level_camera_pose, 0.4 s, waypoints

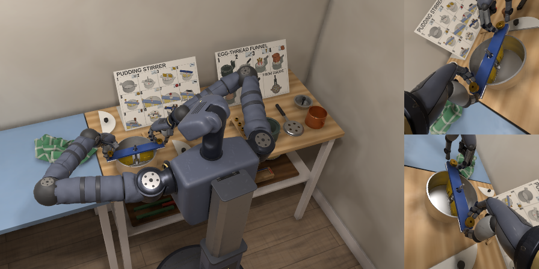R -112 1400 1290, 1 100 0, -95 1 32, 32, tips 15 23 124, 24 70 125, 6 70 125, -10 40 66, -21 39 60. L -324 1400 1205, 0 100 -1, -30 -1 -96, 32, tips 15 -23 124, 24 -71 125, 6 -71 126, -10 -40 66, -21 -39 59. Base. Camera 1520, 4 72 69, 100 -6 0
R472850573501600500405501532032t500500500i500500500m500500500r500500500l500500500 L419850551500600499470499404032t500500500i500500500m500500500r500500500l500500500 B500500500

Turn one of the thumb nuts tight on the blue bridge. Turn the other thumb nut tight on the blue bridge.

R472850573500600500401500484032m500499500r500501499 L419850551500600499518499402032
